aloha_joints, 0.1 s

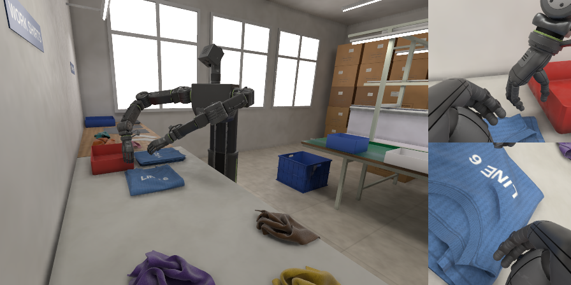R joints 66 79 -98 97 98 -42 -45, 411 -397 93, -15 -21 -97, 55 79 -26, 40, tips 13 13 105, 18 66 105, 4 65 105, -10 66 102, -23 68 92. L joints 79 -6 -118 97 8 -42 141, 357 -260 160, -19 -61 -77, -91 40 -9, 40, tips 13 -13 104, 18 -65 105, 3 -65 105, -11 -66 102, -23 -68 92. Torso joints 823. Base. Camera 1290 575 514, -88 -41 -24, -43 90 3
[1.372, -0.106, -2.065, 1.690, 0.136, -0.741, 2.454, 0.49, 0.013, -0.013, 0.104, 0.018, -0.065, 0.105, 0.003, -0.065, 0.105, -0.011, -0.066, 0.102, -0.023, -0.068, 0.092, 1.151, 1.373, -1.712, 1.693, 1.717, -0.733, -0.793, 0.49, 0.013, 0.013, 0.105, 0.018, 0.066, 0.105, 0.004, 0.065, 0.105, -0.010, 0.066, 0.102, -0.023, 0.068, 0.092, 0.823, 0.000, 0.000, 0.000]

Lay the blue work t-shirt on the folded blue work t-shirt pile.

[1.489, -0.076, -2.161, 1.790, 0.558, -1.121, 2.485, 0.49, 0.013, -0.014, 0.104, 0.018, -0.065, 0.105, 0.003, -0.065, 0.105, -0.011, -0.066, 0.102, -0.023, -0.068, 0.092, 1.153, 1.374, -1.713, 1.695, 1.716, -0.734, -0.792, 0.49, 0.013, 0.014, 0.105, 0.018, 0.066, 0.105, 0.004, 0.065, 0.105, -0.010, 0.066, 0.102, -0.023, 0.067, 0.092, 0.823, 0.000, 0.000, 0.000]
